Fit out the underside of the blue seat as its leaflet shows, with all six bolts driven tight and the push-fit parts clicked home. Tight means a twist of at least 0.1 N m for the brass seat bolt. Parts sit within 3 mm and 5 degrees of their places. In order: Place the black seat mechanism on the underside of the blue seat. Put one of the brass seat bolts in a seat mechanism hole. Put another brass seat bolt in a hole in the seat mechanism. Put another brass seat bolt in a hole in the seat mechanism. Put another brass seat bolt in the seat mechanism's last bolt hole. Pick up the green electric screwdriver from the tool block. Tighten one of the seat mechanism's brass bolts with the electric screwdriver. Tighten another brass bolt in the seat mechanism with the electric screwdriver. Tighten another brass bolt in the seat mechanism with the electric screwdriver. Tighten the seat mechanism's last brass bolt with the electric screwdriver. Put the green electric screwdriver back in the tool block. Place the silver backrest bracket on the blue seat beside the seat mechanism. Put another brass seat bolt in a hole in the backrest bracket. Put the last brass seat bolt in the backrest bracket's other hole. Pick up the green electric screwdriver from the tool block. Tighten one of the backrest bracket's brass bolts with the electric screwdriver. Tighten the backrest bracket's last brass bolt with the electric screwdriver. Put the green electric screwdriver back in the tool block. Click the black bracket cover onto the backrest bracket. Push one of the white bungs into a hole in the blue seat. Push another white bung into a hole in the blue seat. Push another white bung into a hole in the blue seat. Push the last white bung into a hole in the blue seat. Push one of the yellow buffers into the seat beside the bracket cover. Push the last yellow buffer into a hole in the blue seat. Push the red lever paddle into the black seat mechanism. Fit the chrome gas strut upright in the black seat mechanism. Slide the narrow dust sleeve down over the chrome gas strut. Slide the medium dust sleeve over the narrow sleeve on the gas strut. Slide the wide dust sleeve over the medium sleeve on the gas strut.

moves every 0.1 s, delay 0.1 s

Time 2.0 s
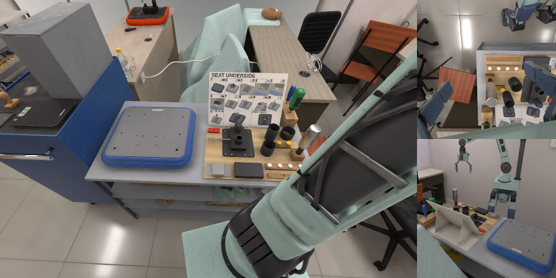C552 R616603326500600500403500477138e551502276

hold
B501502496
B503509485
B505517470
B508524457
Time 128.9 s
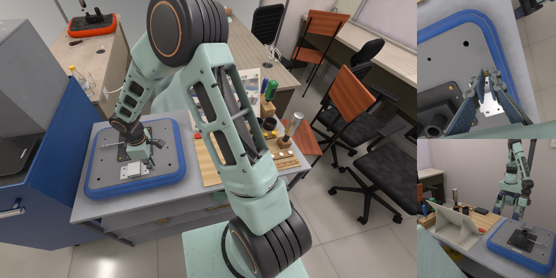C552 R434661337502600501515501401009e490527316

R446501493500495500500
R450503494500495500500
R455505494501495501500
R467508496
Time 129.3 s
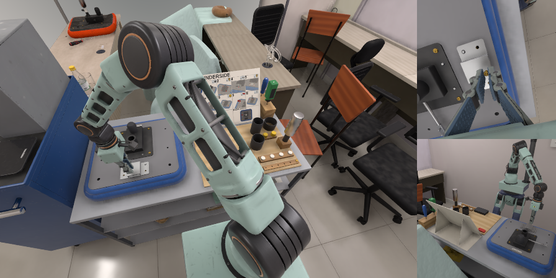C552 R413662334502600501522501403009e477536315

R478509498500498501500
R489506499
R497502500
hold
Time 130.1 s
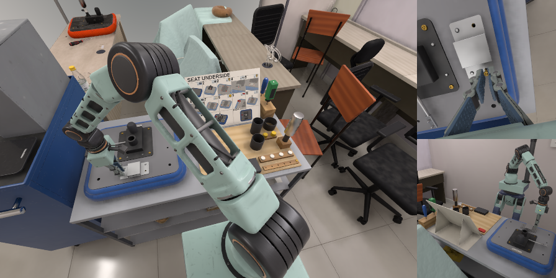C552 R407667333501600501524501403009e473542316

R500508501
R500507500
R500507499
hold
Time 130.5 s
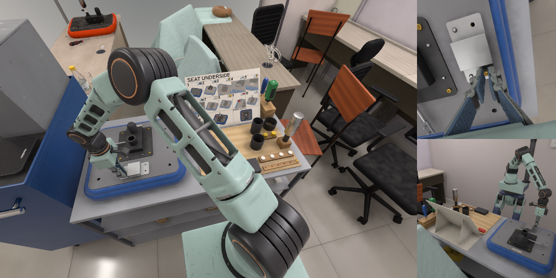C552 R407670333501600501524501403009e471544316

hold
R500502500500500499510
hold
hold
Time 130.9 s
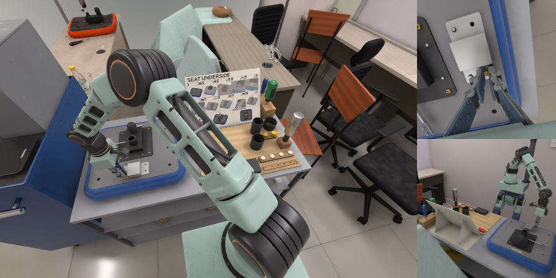C552 R407670333502600502524501403017e471544316

hold
R501498500
R502486500
R506474501500502500500
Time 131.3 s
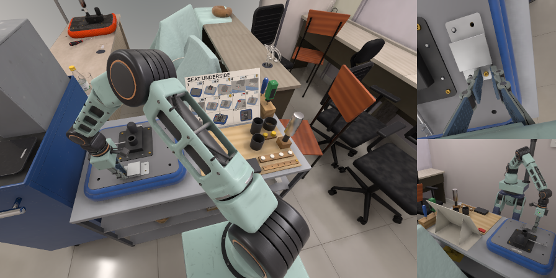C552 R407670333502600501524501403019e471544316

R524479503500508500500
R543491506500513500500
R554499508500516500500
R555501507499517500500e530479502
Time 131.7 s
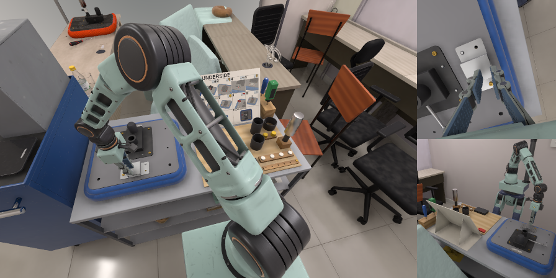C552 R420663335502600502510501401019e479534315

R554502507499517500500e529482502
R554502507500517500500
R554502507500517500500
R555502507499517499500
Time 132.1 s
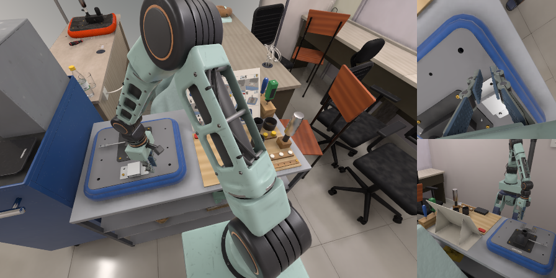C552 R446663339501600501481501402019e494523314

R555503508499516499500
R554503507500516500500
R554503507500517500500
R553503507500517500500
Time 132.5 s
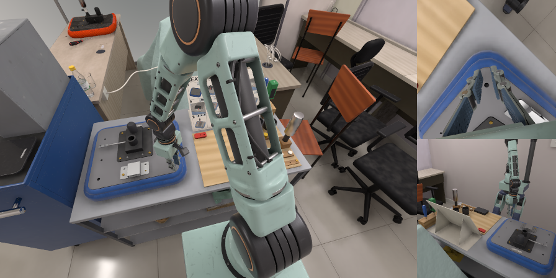C552 R470664342501600500457501410019e504519314

R553504507499516499500
R555503507499516499500
R556503507500517500500
R554503507500517500500
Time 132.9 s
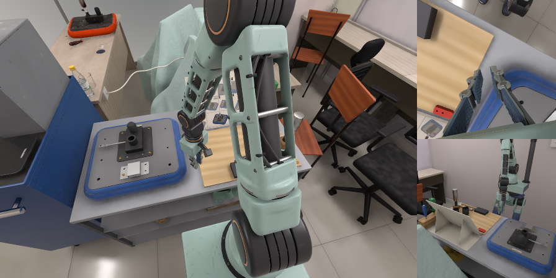C552 R494666345501600500436500423019e516516315

R553503507500516499500
R554504507500516499500
R554504507500516500500
R555504507500517500500
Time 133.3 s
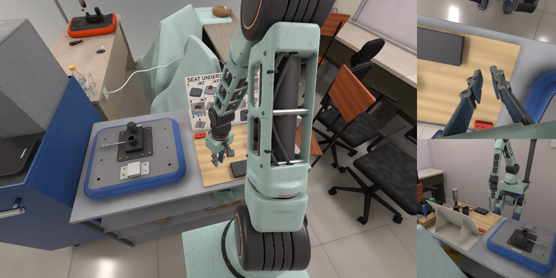C552 R517668348500600499419500441019e528517316

R554503508500517500500
R554503508500517499500
R555503507500517499500
R553504507501516500500
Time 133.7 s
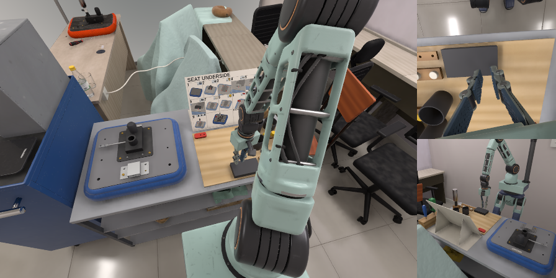C552 R540669351500600499407500464019e542518316

R555504507501516500500
R554504507500516500500
R554504507500517499500
R554504507500517499500
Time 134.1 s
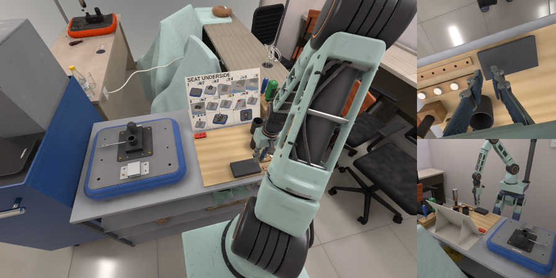C552 R564671355499600499401499488019e555522316

R554504507501514500500
R555505507501510500500
R555505507
R554505507500501499500e530518496
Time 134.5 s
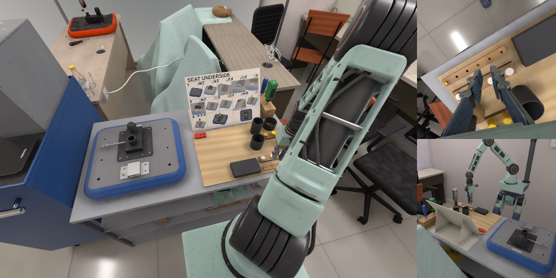C552 R588673358499600500400499503019e568529315

R550506507
R547506506
R536506505
R525506503
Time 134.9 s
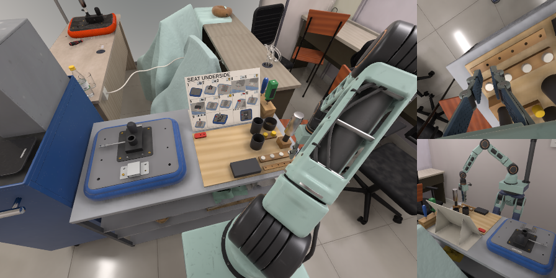C552 R607675360499600500400499503019e579536314

R512504502
hold
hold
hold
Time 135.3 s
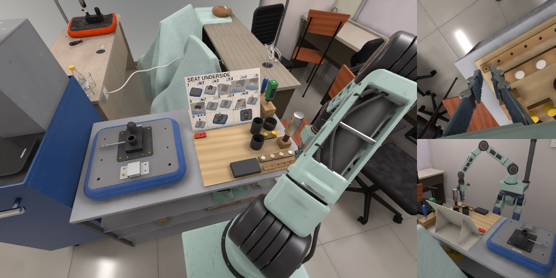C552 R610676361499600500400499503019e580538314

R500509500
R500517499
R500518499
R500513500
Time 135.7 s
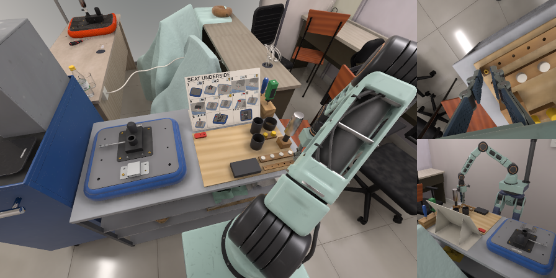C552 R610682361499600500400499503019e582542316

R500507500
hold
hold
R500500500500500500480
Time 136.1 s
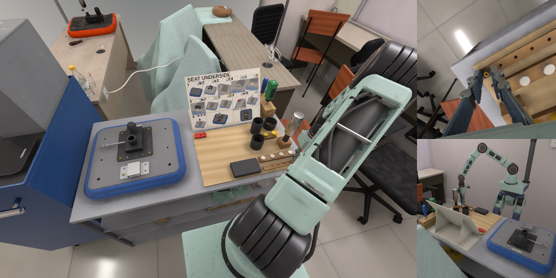C552 R610683361500600500400499503019e582543316

hold
hold
hold
hold
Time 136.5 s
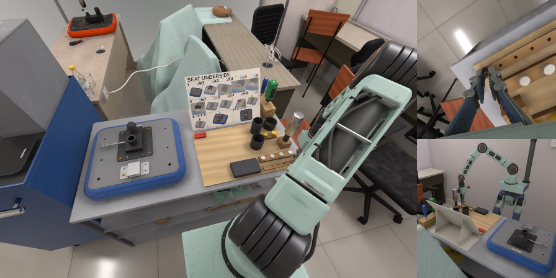C552 R610683361499600500400499503009e582543316

hold
R500498500
R500492500
R500485500
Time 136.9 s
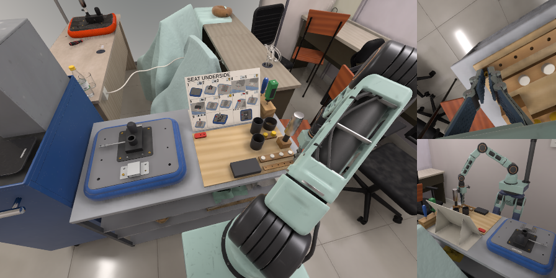C552 R610682361500600500400500503009e582542316

R500480500
R499480500
R499487500
hold
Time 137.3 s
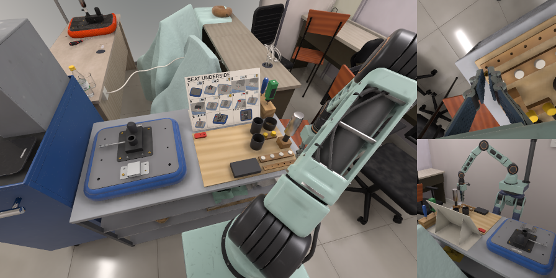C552 R610675361500600500400500503009e580537314

hold
hold
R488497499500496500500
R473493497500490500500
R460492495500486499500
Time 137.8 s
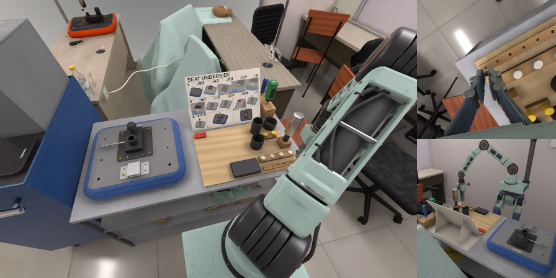C552 R606674360499600500400499498009e577534313

R452493494500483500500
R447495494499482501500
R447495494499482501500
R447496494499482500500
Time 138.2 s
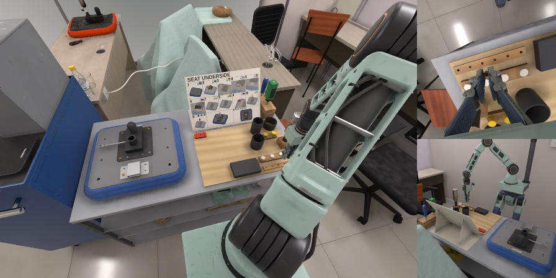C552 R586671358500600500404500474009e567526313

R447496494499481500500
R447496494499481501500
R448496494500482501500
R448497494500482500500
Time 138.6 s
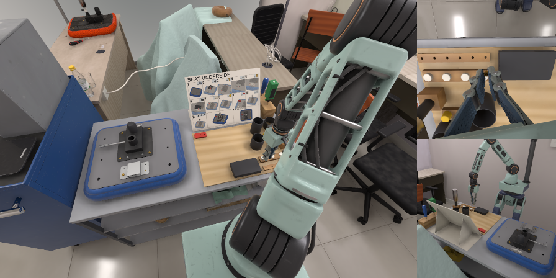C552 R563669355500600499415500448009e556521314

R447497494499482500500
R448497495499482501500
R448497494500482501500
R448497493500482500500
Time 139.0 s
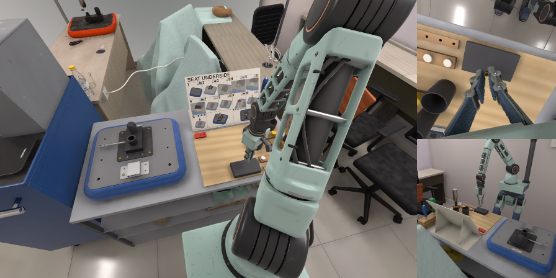C552 R540668352500600499432499427009e544518315

R447497493500482500500
R447497494499482501500
R447497494499482501500
R448497495500482500500
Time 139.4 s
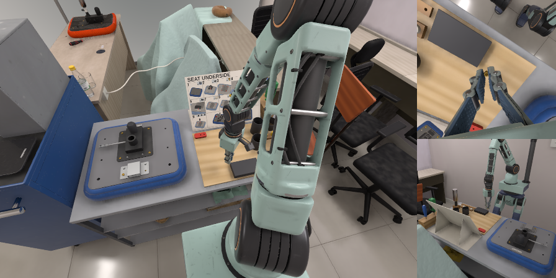C552 R518666349501600499454499411009e532517316

R447497494500481500500
R448497494500482501500
R448498494500482501500e479504505
R447498494500482500500e478506506
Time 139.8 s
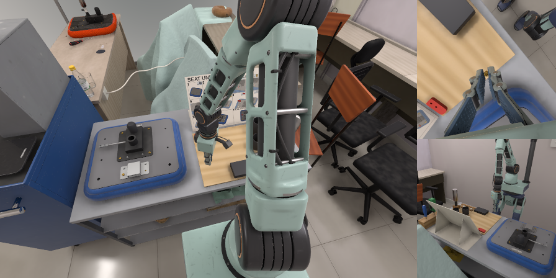C552 R495665347501600499481499402009e521518317

R447498494500482500500
R447498494500482501500
R448498494500482501500
R448498494500484500500
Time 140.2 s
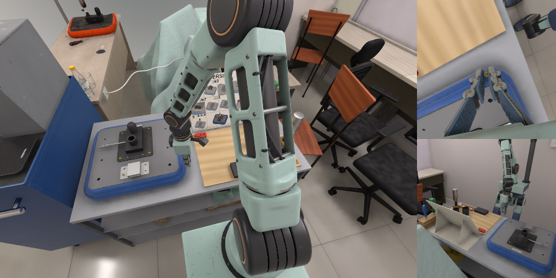C552 R475665344502600499505499400009e513520319

R447498494500487500500
R448498494500492501500
R448499494
R451500494
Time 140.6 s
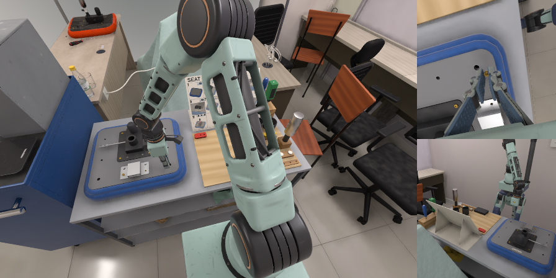C552 R449664341502600499524499403009e499527321

R454501495
R465502496
R476503498
R488502499
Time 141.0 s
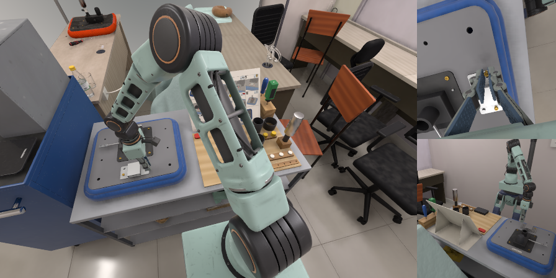C552 R432664339502600499524499403009e489532321

R496501500
hold
hold
R500505500
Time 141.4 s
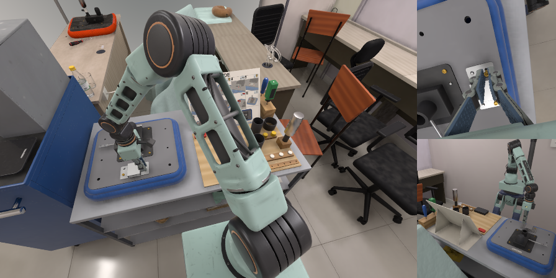C552 R430665339501600499524499403009e489533321

R500510500
R499511500500500499500
R499509500
R500507500
